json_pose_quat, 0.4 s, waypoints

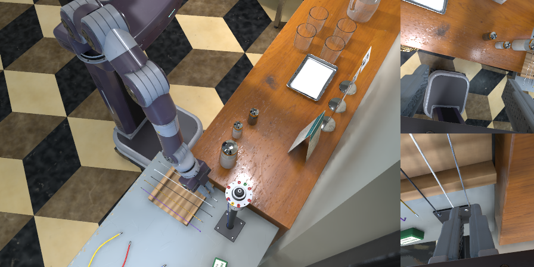R 530 -308 55, 53 -3 -85, 6 100 0, 13. L 379 240 443, 31 -26 -91, 3 -96 28, 94. Base. Camera 711 -598 1170, -26 37 -89, 84 54 -2
{"right": {"position": [0.530, -0.308, 0.055], "rotation": [0.277, 0.028, 0.961, -0.006], "gripper": 0.013}, "left": {"position": [0.379, 0.240, 0.443], "rotation": [0.139, 0.978, 0.038, 0.153], "gripper": 0.094}, "base": [0.000, 0.000, 0.000]}

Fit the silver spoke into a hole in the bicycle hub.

{"right": {"position": [0.549, -0.308, 0.020], "rotation": [0.278, 0.029, 0.960, -0.007]}}
